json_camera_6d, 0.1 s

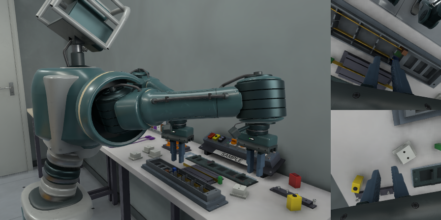R 277 187 798, 2 98 18, -59 -14 80, 22. L 45 177 943, 2 98 19, -79 -10 60, 22. Base. Camera 1288, -1 -98 -18
{"right": {"position": [0.277, 0.187, 0.798], "rotation": [-0.808, 0.120, -0.577, -0.589, -0.139, 0.796], "gripper": 0.022}, "left": {"position": [0.045, 0.177, 0.943], "rotation": [-0.612, 0.161, -0.774, -0.790, -0.100, 0.604], "gripper": 0.022}, "base": [0.000, 0.000, 0.000]}

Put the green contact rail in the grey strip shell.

{"right": {"position": [0.247, 0.188, 0.839], "rotation": [-0.813, 0.119, -0.571, -0.583, -0.140, 0.801], "gripper": 0.022}, "left": {"position": [0.024, 0.172, 0.970], "rotation": [-0.475, 0.174, -0.862, -0.880, -0.078, 0.469], "gripper": 0.022}, "base": [0.000, 0.000, 0.000]}
